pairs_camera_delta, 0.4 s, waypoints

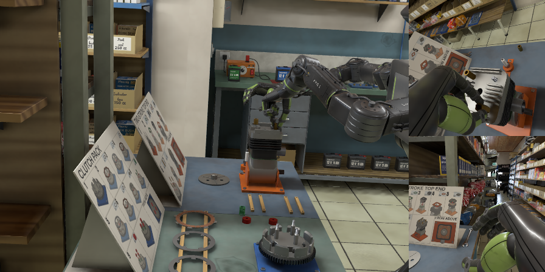R 196 -126 1948, -52 74 -43, -83 -56 3, 47, tips 15 16 124, 21 78 126, 4 78 126, -13 78 122, -28 80 109. L 233 -40 1613, -5 96 26, 68 22 -70, 0, tips 15 -35 124, 18 -57 126, 6 -44 68, -10 -40 60, -21 -39 55. Base. Camera 611, 5 -96 -27

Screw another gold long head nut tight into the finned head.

R: position x=+0 y=+0 z=+0 grip=+1 thumb thumb_x=+0 thumb_y=+0 thumb_z=+0 index index_x=+0 index_y=+0 index_z=+0 middle middle_x=+0 middle_y=+0 middle_z=+0 ring ring_x=+0 ring_y=+0 ring_z=+0 little little_x=+0 little_y=+0 little_z=+0 | L: position x=+0 y=+0 z=+0 rotation rx=-1.5 ry=+46.4 rz=+12.9 grip=-1 thumb thumb_x=+3 thumb_y=-19 thumb_z=-7 index index_x=+2 index_y=+21 index_z=-9 middle middle_x=+0 middle_y=+0 middle_z=-4 ring ring_x=+0 ring_y=-1 ring_z=-3 little little_x=+1 little_y=-1 little_z=-2 | base forward=+0 left=+0 turn_left=+0.0
